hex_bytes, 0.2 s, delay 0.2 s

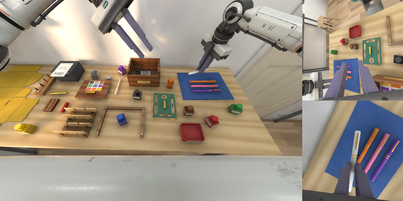R 272 369 452, -5 99 9, 33 10 -94, 12. L -21 193 337, 64 71 -30, -76 65 -8, 29. Base. Head 0 56. Camera 453, 0 83 56, 100 0 0

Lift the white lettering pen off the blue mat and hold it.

6267BB77493176A3E0FF9800800800800800800C54800800800800800
